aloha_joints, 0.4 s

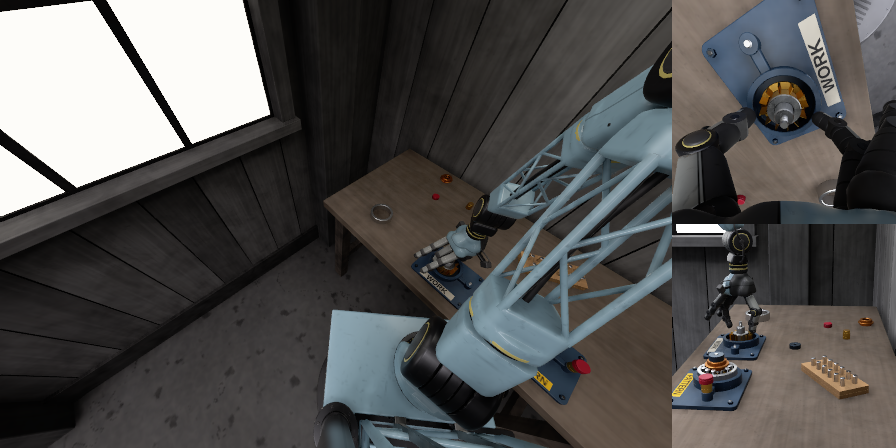R joints 35 22 9 140 -10 20 -122, 428 -184 939, 0 0 -100, -25 97 0, 77, tips 0 -51 176, 30 124 157, 0 50 178, -30 124 157. Torso joints 548. Base. Camera 12 209 1689, 58 5 -81, 9 -100 0
[0.608, 0.376, 0.157, 2.437, -0.167, 0.342, -2.125, 0.51, 0.000, -0.051, 0.176, 0.030, 0.124, 0.157, 0.000, 0.050, 0.178, -0.030, 0.124, 0.157, 0.548, 0.000, 0.000, 0.000]

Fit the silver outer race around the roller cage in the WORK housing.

[0.623, 0.347, 0.173, 2.433, -0.154, 0.377, -2.138, 0.51, 0.000, -0.051, 0.176, 0.030, 0.125, 0.157, 0.000, 0.049, 0.178, -0.030, 0.125, 0.157, 0.548, 0.000, 0.000, 0.000]
